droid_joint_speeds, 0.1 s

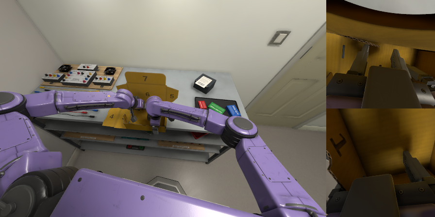R joints 75 -4 86 75 -78 -99 15, 445 125 860, 9 1 -100, 99 11 9, 93. L joints 107 65 53 119 -102 -52 88, 518 235 902, 46 -17 -87, 10 -96 24, 50. Torso joints 768. Base. Head 13 53. Camera 117 13 1476, 59 13 -80, 22 -98 0

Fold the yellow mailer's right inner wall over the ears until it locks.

[0.00, 0.00, 0.00, -0.01, 0.00, 0.00, -0.01, 0.00, -0.01, -0.01, 0.00, 0.00, -0.05, 0.01, 0.05, 0.47, 0.000, 0.000, 0.000, 0.00, 0.00, 0.00]
